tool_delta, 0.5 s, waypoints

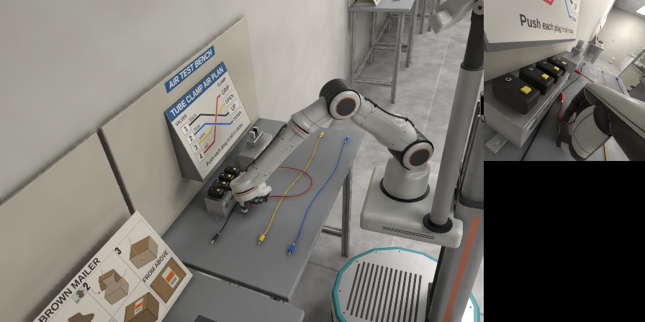R -127 1119 1182, -20 97 11, 36 -3 93, 0, tips 24 56 155, 26 75 157, 9 62 92, -14 58 82, -31 58 75. Base. Camera 1122, -8 60 80, 99 13 0

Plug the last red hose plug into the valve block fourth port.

R437503480500500500501t501507497i501493496m500502496r499503497l500501498 B500500500
